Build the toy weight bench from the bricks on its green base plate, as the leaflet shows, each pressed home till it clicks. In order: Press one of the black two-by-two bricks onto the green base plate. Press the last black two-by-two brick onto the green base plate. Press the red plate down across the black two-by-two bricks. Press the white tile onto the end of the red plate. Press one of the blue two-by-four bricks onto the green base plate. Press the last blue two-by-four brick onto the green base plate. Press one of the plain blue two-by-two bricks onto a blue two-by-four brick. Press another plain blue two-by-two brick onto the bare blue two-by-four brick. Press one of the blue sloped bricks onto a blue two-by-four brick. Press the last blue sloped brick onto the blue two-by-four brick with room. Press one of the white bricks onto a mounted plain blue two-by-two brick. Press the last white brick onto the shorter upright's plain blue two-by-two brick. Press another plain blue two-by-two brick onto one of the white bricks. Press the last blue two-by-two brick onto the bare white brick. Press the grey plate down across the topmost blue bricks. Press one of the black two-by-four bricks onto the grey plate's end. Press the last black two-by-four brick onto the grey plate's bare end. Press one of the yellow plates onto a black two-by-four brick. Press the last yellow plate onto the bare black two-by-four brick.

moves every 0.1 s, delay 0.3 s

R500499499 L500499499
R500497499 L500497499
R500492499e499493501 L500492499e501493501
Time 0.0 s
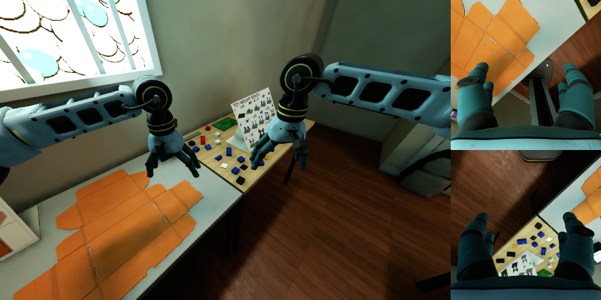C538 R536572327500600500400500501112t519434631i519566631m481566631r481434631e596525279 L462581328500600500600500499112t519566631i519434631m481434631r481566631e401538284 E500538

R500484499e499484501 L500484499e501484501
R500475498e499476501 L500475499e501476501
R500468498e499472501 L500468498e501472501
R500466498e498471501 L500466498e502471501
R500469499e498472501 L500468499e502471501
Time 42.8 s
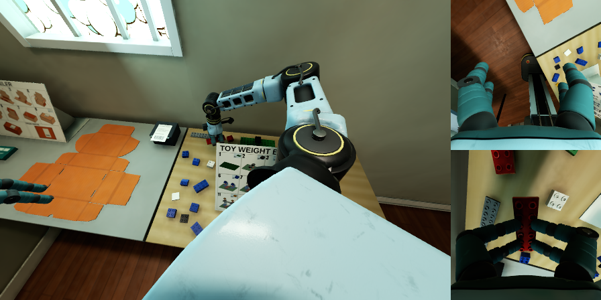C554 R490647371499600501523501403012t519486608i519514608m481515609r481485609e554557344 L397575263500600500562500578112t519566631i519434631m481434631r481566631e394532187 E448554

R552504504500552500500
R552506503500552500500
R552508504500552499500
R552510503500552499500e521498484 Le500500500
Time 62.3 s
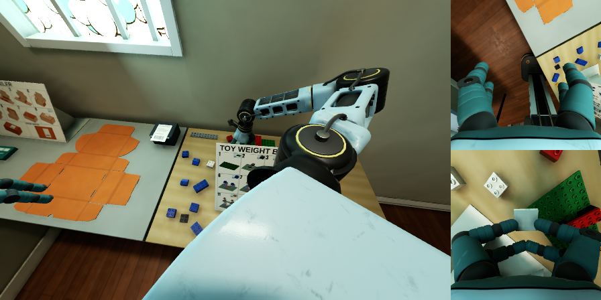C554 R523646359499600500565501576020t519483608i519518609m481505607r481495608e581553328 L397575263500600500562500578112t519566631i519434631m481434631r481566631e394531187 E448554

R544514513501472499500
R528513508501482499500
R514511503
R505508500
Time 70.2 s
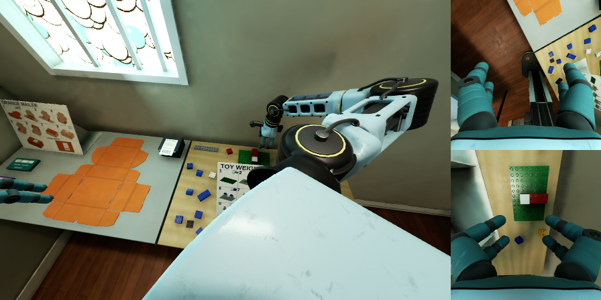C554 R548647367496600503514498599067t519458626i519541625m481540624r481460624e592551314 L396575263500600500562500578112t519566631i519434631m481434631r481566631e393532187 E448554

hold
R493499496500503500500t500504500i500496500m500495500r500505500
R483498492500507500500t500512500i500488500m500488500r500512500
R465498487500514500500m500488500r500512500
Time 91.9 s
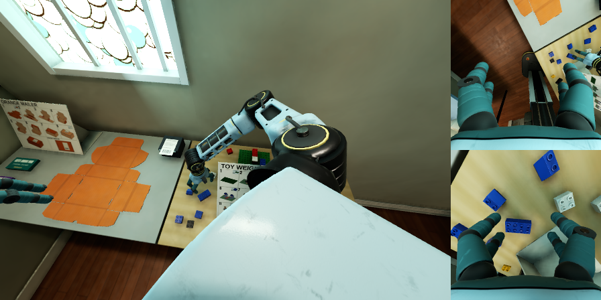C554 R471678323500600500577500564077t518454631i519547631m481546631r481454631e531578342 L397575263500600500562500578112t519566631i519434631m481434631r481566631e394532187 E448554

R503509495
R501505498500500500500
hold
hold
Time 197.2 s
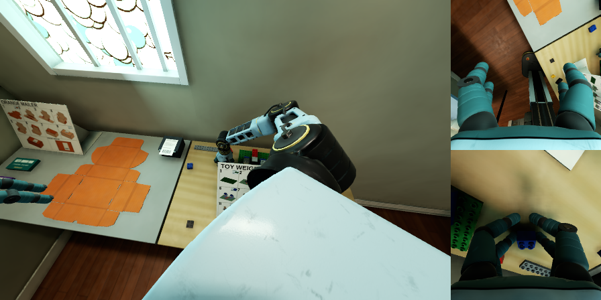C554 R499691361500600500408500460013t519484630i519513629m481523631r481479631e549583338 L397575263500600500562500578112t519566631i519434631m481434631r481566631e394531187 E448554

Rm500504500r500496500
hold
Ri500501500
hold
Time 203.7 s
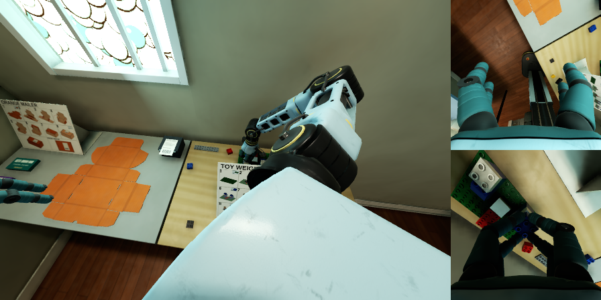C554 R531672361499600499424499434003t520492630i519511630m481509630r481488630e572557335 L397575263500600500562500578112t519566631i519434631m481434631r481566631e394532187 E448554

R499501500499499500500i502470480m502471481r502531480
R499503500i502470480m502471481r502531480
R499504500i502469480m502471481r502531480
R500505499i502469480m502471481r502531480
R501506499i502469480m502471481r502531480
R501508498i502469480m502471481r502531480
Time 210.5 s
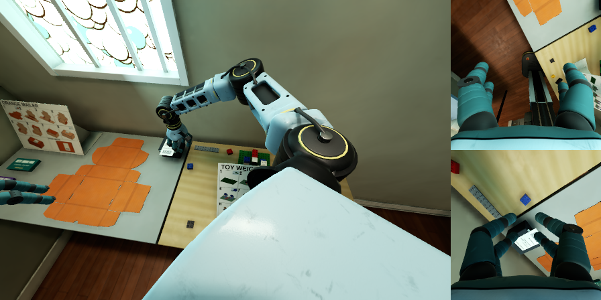C554 R448644359500600500434500425028t518478631i519522631m481522631r481479631e517557346 L397576263500600500562500578112t519566631i519434631m481434631r481566631e394532187 E448554

R500529499e497529499 L501530499e499528501
R500531499e496529499 L501531498e499528501
R501529499e497528499 L501529498e499527501
R501525499e498525499 L501525498e500525501
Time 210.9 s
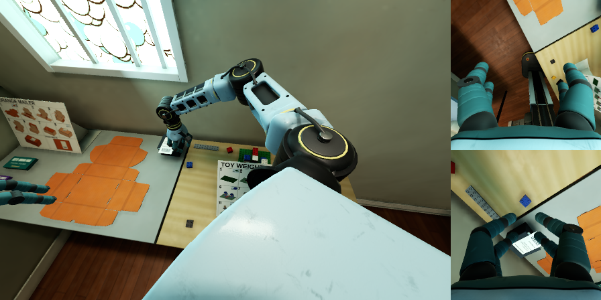C554 R448644359500600500434500425028t518478631i519522631m481522631r481479631e517556346 L397576263500600500562500578112t519566631i519434631m481434631r481566631e394531187 E448554

R501524499e498526500 L501524499e500525502
R501524499e498527499 L501525499e500526502
R501522499e498525500 L500523499e500525502
R501523499e498525500 L500523499e500525502
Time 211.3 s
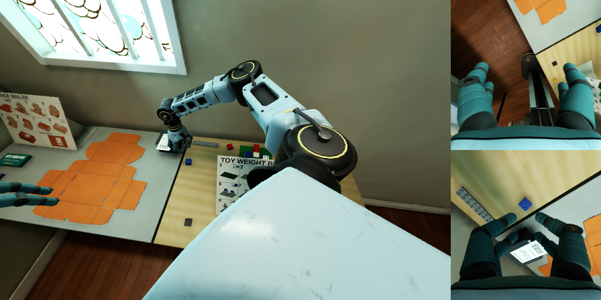C554 R448646359500600500434500425028t518478631i519522631m481522631r481479631e517557345 L397578263500600500562500578112t519566631i519434631m481434631r481566631e394532187 E448554

R500523499e498526500 L500523499e500525502
R501525499e498527499 L501525499e500526502
R501524499e498527499 L501525499e500526502
R501524499e498526499 L501525499e500526502
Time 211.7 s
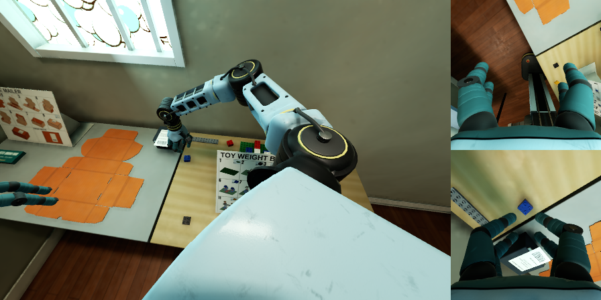C554 R448645359500600500434500425028t518478631i519522631m481522631r481479631e517556346 L397578263500600500562500579112t519566631i519434631m481434631r481566631e394531187 E448554

R501525499e498526499 L501525499e500526501
R501525499e498526499 L501525499e500526501
R500523499e498526499 L501524499e500525502
R500519499e499523500 L501519499e501523502
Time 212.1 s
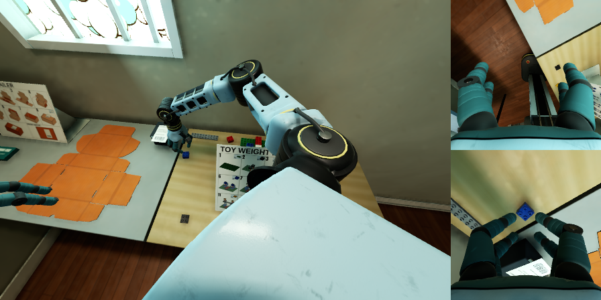C554 R448645359500600500434500425028t518478631i519522631m481522631r481479631e517556346 L397578263500600500562500578112t519566631i519434631m481434631r481566631e394532187 E448554

R501512499e500518500 L501512499e501517502
hold
R501501499
hold
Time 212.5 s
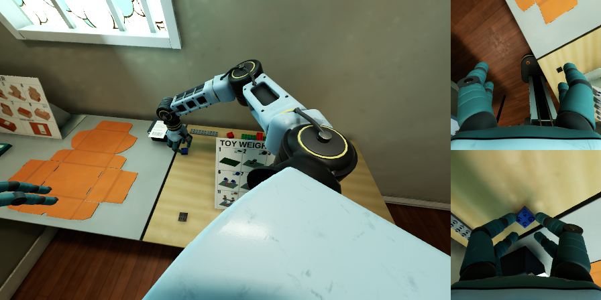C554 R448645359500600500434500425028t518478631i519522631m481522631r481479631e517556346 L397577263500600500562500579112t519566631i519434631m481434631r481566631e394531187 E448554

hold
hold
R501507500
R501513500500499500500
R501517500
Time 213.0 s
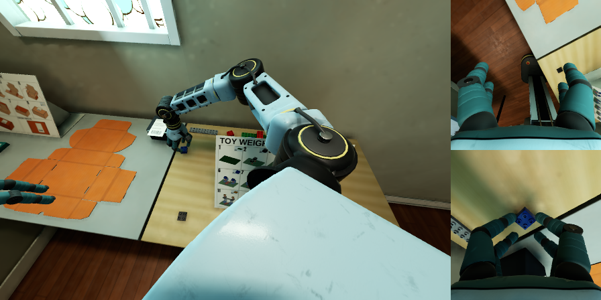C554 R448644359500600500434500425028t518478631i519522631m481522631r481479631e517557346 L397576263500600500562500578112t519566631i519434631m481434631r481566631e394532187 E448554

R501516499t500504500i500496500m500495500r500504500
R501512499
R501507499t500504500r500504500
Rt500504500i500496500m500495500r500504500
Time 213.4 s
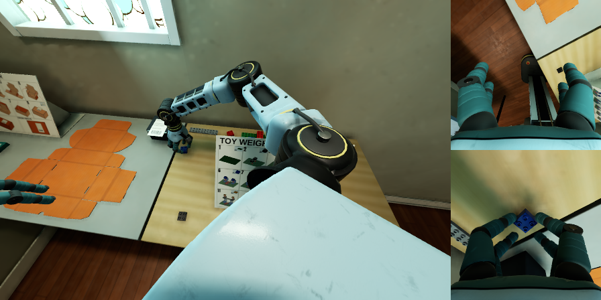C554 R448647360500600500435500424028t518478631i519522631m481522631r481479631e516559345 L397576263500600500562500578112t519566631i519434631m481434631r481566631e394532187 E448554

Rt500504500i500496500m500495500r500504500
Rt500504500m500495500r500504500
Rt500504500i500496500m500495500r500504500
Rt500504500i500496500m500495500r500504500
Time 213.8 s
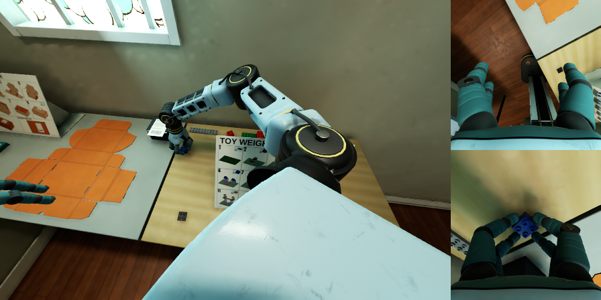C554 R448650359500600500435500424019t518483631i519518631m481517631r481483631e515560345 L397576263500600500562500578112t519566631i519434631m481434631r481566631e394532187 E448554

Rt500499500i500499500m500501500r500499500
Rt500507497i500489495m500487494r500512495
Rt500516492i500477488m500475486r500524487
Rt500522488i500469481m500467479r500532480
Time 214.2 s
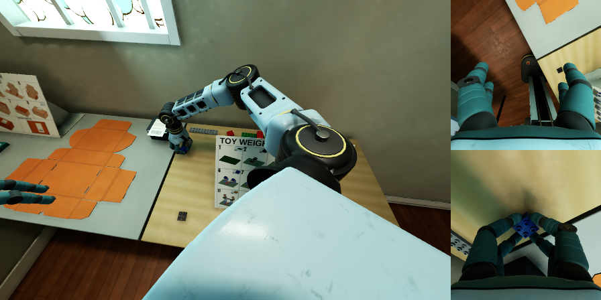C554 R448650359500600500435500424012t518487631i519515631m481513632r481486631e515560345 L397576263500600500562500578112t519566631i519434631m481434631r481566631e394532187 E448554

Rm500470481r500530481
R501495499t500519490r500529482
R501487499
R505480499
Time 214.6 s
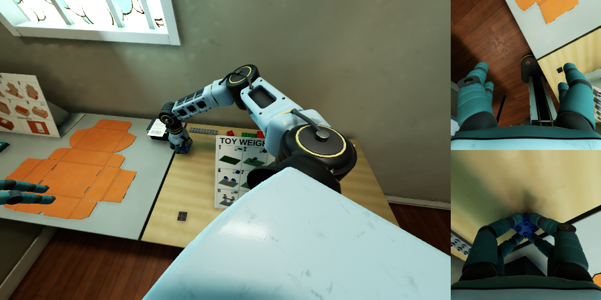C554 R448651359500600500435500424007t519489629i519512630m481509630r481489630e515560345 L397576263500600500562500578112t519566631i519434631m481434631r481566631e394532187 E448554

R512476499500501500500
R527476499
R543476499500502500500 L501500499
R557477499500503499500t498516492
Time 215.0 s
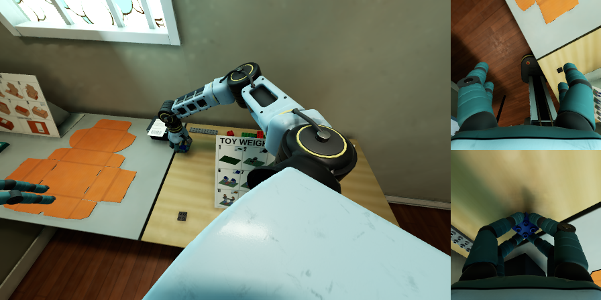C554 R449647359500600500435500424005t520491629i519511629m481509630r481489630e517559345 L397576263500600500562500578112t519566631i519434631m481434631r481566631e394532187 E448554

R563478498500504499500
R565479498500504499500
R565480497
R565481498499503499500
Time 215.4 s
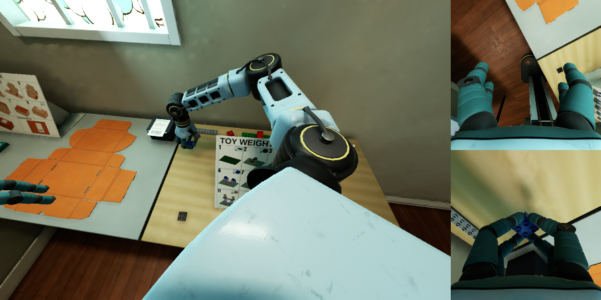C554 R460639359499600501433500425004t520491628i519511629m481509630r481489630e531554348 L397576263500600500562500578112t519566631i519434631m481434631r481566631e394532187 E448554

R565483498499503499500
R565484498499504499500
R565486497500504499500
R565488497500504499500
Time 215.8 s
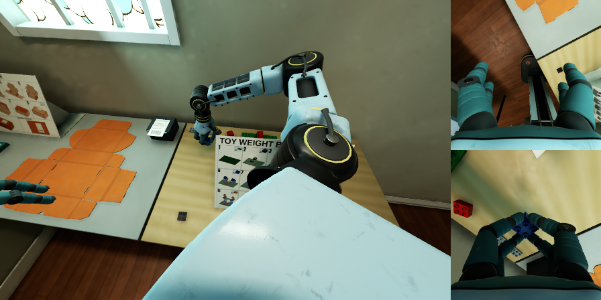C554 R482632359499600501431500428004t520491629i519511629m481509630r481489630e554552345 L397576263500600500562500578112t519566631i519434631m481434631r481566631e394532187 E448554

R565490498500503499500i501472483m501471481r501530481e550511458
R565492498499503498500e546513455
R565494498499503499500
R565497497500504499500
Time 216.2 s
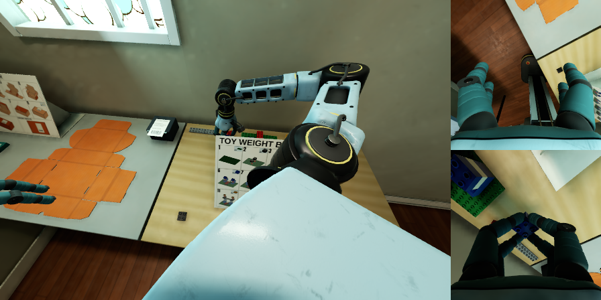C554 R503627358499600501427500431004t520491628i519511629m481509630r481489630e575554334 L397576263500600500562500578112t519566631i519434631m481434631r481566631e394532187 E448554

R565500497500504499500
R565503497t498516492i501472483m501471481r501530481e525502453
R565505498500503498500i501472483m501471481r501530481e520503455
R558508498500503499500i501472483m501471481r501530481
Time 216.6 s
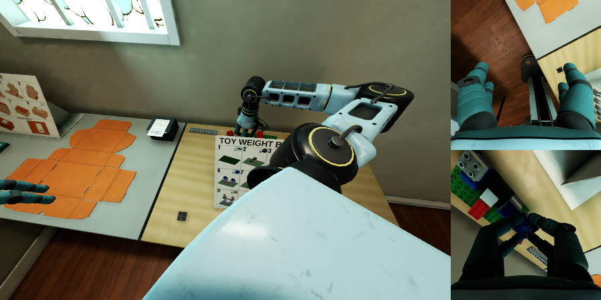C554 R525625358499600501425500434004t520491629i519511629m481509630r481489630e590558317 L396576263500600500562500578112t519566631i519434631m481434631r481566631e393532187 E448554

R546511498500503499500i502472483m501471481r501530481
R530514498i502472483m502471481r502530481
R515515499i502472483m502471481r502530481
R506512499i502472483m502471481r502530481
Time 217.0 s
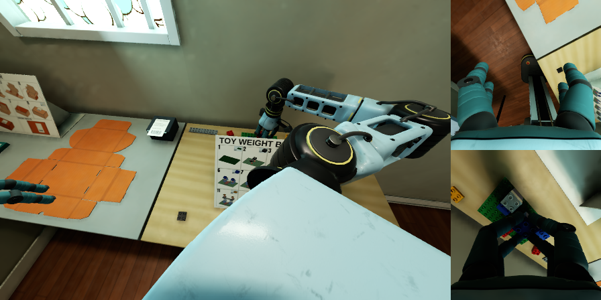C554 R546626358500600501423500437004t520491629i519511629m481509630r481489630e597559301 L396576263500600500562500578112t519566631i519434631m481434631r481566631e393532187 E448554

Rt497516492i502472483m502471481r502530481
Ri502472483m502471481r502530481
Ri502472483m502471481r502530481
Ri502472483m502471481r502530481
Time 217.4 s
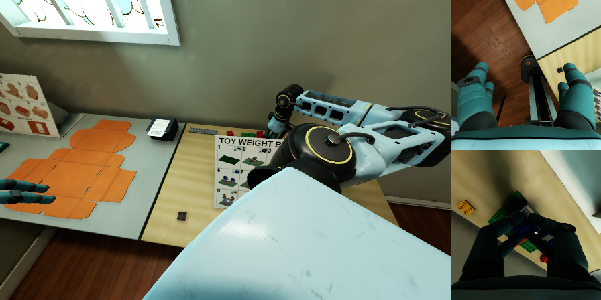C554 R554631358500600501422501438004t520491629i519511629m481509630r481489630e598558298 L396576263500600500562500578112t519566631i519434631m481434631r481566631e393532188 E448554

Ri502472483m502471481r502530481
Ri502472483m502471481r502530481
R500501498i502472483m502471481r502530481
R500502498500501501500i502472483m502471481r502530481
R500503497i502472483m502471481r502530481
R500503498i502472484m502471481r502530481
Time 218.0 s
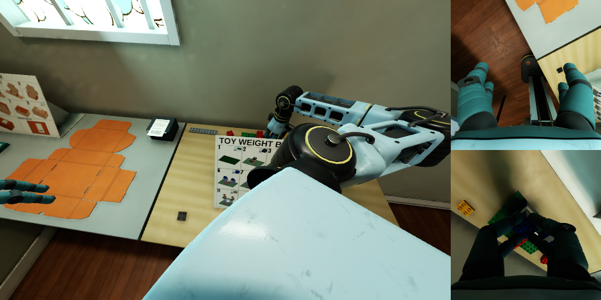C554 R554632358500600501422501438005t520490629i519511629m481509630r481489630e598558298 L396576263500600500562500578112t519566631i519434631m481434631r481566631e393532187 E448554

R500505499i502472484m502471481r502530481
R500507499i503472483m502471481r502530481
R500509499i503472483m503471481r503530481
R500509499i503472483m503471481r503530481e499504502
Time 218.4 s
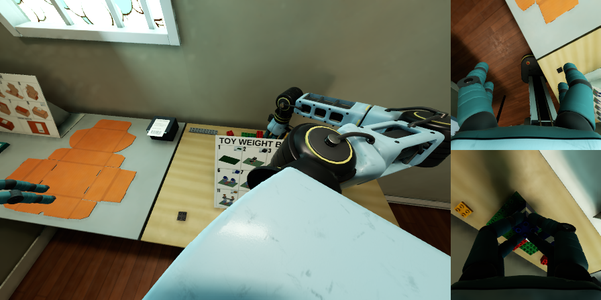C554 R554633357499600501421500439005t520490629i519511629m481509630r481489630e598558297 L396576263500600500562500578112t519566631i519434631m481434631r481566631e393532188 E448554

R500510499i503472483m503471481r503530481
Ri503472483m503471481r503530481
R500503499t499518490r500529482
R501500499499500500500
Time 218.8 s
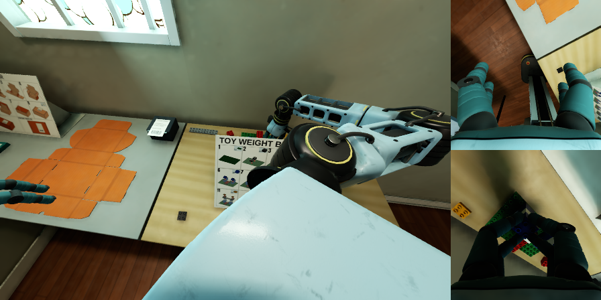C554 R554635358500600501421500439004t520490629i519511629m481509630r481489630e598559299 L396576263500600500562500578112t519566631i519434631m481434631r481566631e393532188 E448554

R501499499
hold
hold
hold
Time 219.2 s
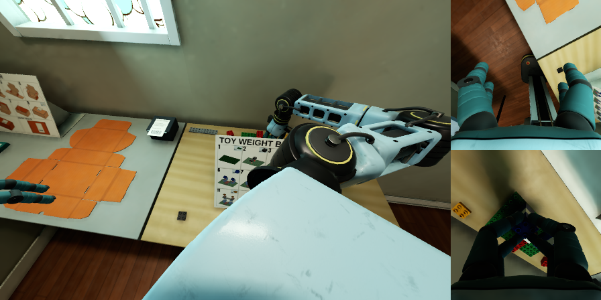C554 R554635358500600501421500439004t520491629i519511629m481509630r481489630e598559298 L396576263500600500562500578112t519566631i519434631m481434631r481566631e393532188 E448554

Rt499513494i500480490m500480489r500521489
Rt499498502i500492499m500492498r500509498
Rt499475507i500518506m500524507r500478507
Rt499454505i500541505m500542506r500455504
Rt499455501i500550500m500545502r500450500
Rt499470497i500539497m500535497r500463496
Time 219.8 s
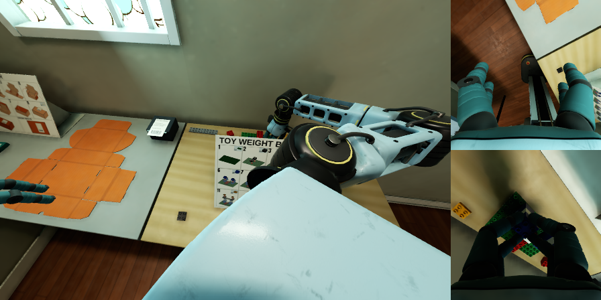C554 R554635357500600500421500439006t521490629i519511630m481510630r481489630e598559298 L396576263500600500562500578112t519566631i519434631m481434631r481566631e393532188 E448554

Rt499484495i500523495m500524494r500480495
hold
hold
R500493499t500510500i500489500m500491499r500510500
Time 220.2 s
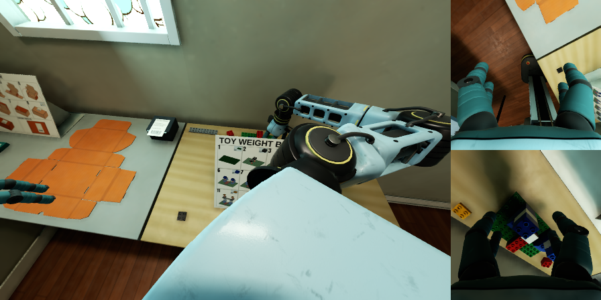C554 R554635357500600500421500439097t519442634i519555634m481552635r481443634e598559298 L396576263500600500562500578112t519566631i519434631m481434631r481566631e393532187 E448554

R499488500t500512500i500488500r500511500
R495485505500498500500t500512500i500489500m500489500r500511500
R488486512500496500500t500511499i500490499m500490499r500509499
R476488524500492500500t500511496i500490499m500490499r500510499e488503532
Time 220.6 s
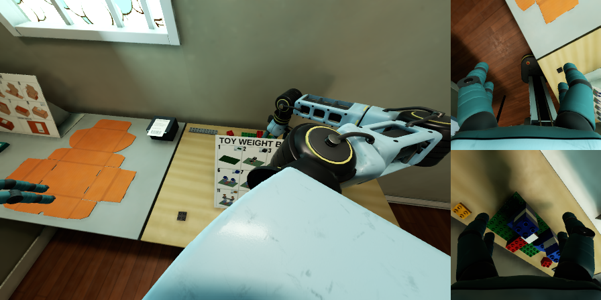C554 R554634357500600500421500439110t519437631i519563632m481563632r481437632e598559298 L396576263500600500562500578112t519566631i519434631m481434631r481566631e393532188 E448554

R465490534500489500500t500512490i500489494m500489494r500510496
R455493540500486500500t500518483i500488488m500488488r500511489
R450496538500485500500t500515485i500484483m500483483r500517483
R445499531501485500500t500511489i500486485m500486485r500515484
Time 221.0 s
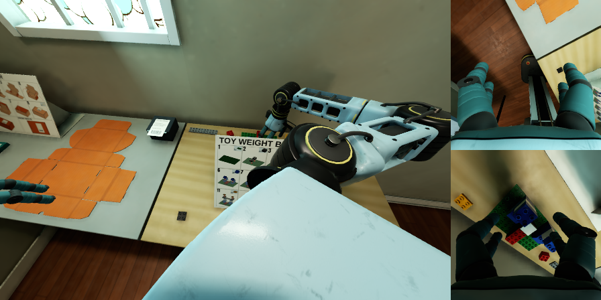C554 R550630361500600500424500436079t519454630i519548631m481549631r481451631e597558303 L396576263500600500562500578112t519566631i519434631m481434631r481566631e393532188 E448554

R441502522501485500500t500504495i500490489m500490489r500511488
R438505513501485500500t500502497i500493493m500493493r500507492
R436508507501485501500t500502498i500498497m500498497r500502497
R436511504501486501500i500498498m500498498r500502498
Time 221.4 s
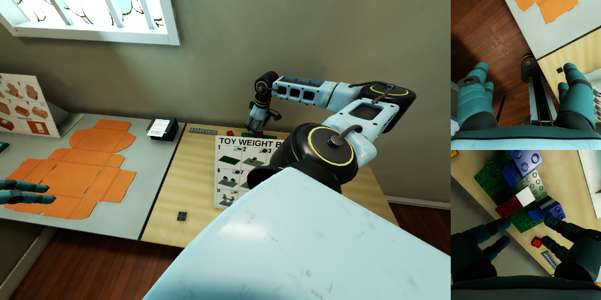C554 R534629374500600499435499424042t519473613i519531616m481531616r481469617e587557321 L396576263500600500562500578112t519566631i519434631m481434631r481566631e393532187 E448554

R437514504501486501500t500502499i500498499m500498499r500503499
R439516507501485500500t500506497i500491495m500491495r500509495
R440517511501485501500t500502499i500497499m500497499r500503499e439495527 Le500500502
R441518515501485501500t500499500i500501500m500501500r500499500
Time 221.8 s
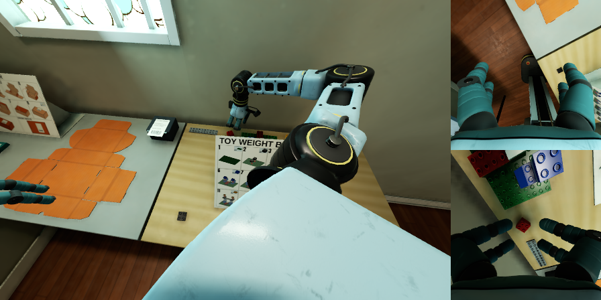C554 R513631378500600499450499414034t519475609i519525610m481525610r481474610e572554335 L397576263500600500562500579112t519566631i519434631m481434631r481566631e394532187 E448554

R441518520501485501500
R443518523501485500500t500498501i500503501m500503501r500497501
R445518523501486500500
R455517519502488501500
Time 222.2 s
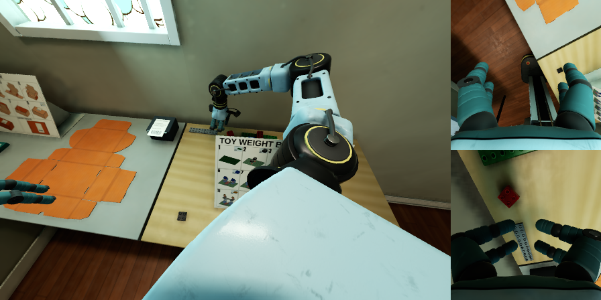C554 R493637382500600499465499406027t519478608i519521608m481521608r481479608e552552345 L397576263500600500562500578112t519566631i519434631m481434631r481566631e394532187 E448554

R468517514502492501500
R483515508502495501500
R494513503
R499508500
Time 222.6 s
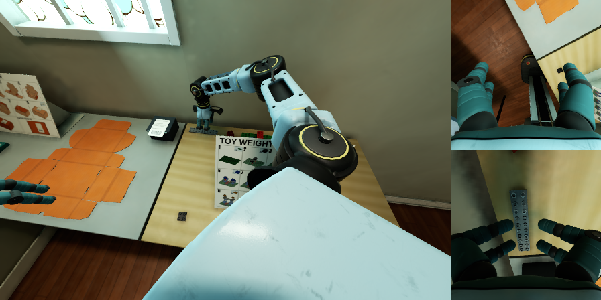C554 R474643390501600499481499402031t519476609i519524609m481524609r481476609e529556347 L397576263500600500562500578112t519566631i519434631m481434631r481566631e394532187 E448554

hold
hold
hold
R502509499
